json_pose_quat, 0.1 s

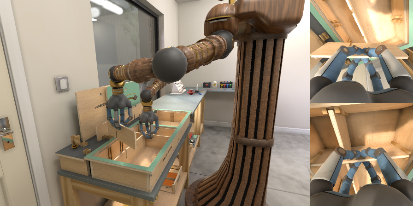R 506 189 -17, -6 1 -100, -64 76 4, 13, tips 0 -16 176, 14 -5 176, -2 16 176, -15 5 176. L 570 437 136, 1 0 -100, -95 -31 -1, 8, tips 0 14 176, 11 3 175, -2 -14 176, -13 -3 176. Base. Camera 70 1174 452, 36 -91 -22, -93 -36 -3
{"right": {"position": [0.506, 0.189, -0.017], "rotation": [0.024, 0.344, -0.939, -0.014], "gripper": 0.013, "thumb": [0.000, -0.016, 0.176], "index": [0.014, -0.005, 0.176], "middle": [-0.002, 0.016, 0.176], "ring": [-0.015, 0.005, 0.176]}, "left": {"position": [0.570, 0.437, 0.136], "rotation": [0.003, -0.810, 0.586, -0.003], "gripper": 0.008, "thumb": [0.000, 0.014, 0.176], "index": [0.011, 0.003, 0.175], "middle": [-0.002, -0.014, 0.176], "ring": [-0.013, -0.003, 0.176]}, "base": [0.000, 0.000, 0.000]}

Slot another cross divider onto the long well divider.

{"right": {"position": [0.506, 0.189, -0.018], "gripper": 0.018, "thumb": [0.000, -0.022, 0.175], "index": [0.020, -0.003, 0.176], "middle": [-0.001, 0.020, 0.176], "ring": [-0.021, 0.003, 0.176]}, "left": {"position": [0.529, 0.436, 0.130], "rotation": [-0.001, -0.886, 0.465, 0.000], "gripper": 0.000, "thumb": [-0.002, -0.010, 0.159], "index": [-0.018, -0.013, 0.152], "middle": [0.007, 0.020, 0.149], "ring": [0.021, 0.013, 0.149]}}
